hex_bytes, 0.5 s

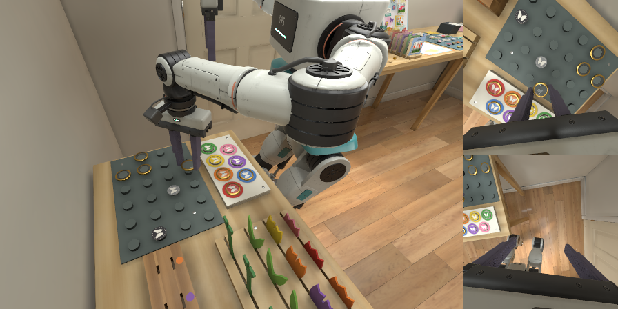R -71 255 836, 0 100 0, -14 0 99, 128. L -110 430 447, -1 100 0, -94 -1 34, 40. Base. Camera 1285, 1 67 75, 100 -2 0

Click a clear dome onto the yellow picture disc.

8008008008008008000004B340C7FF800800800C5C800800800
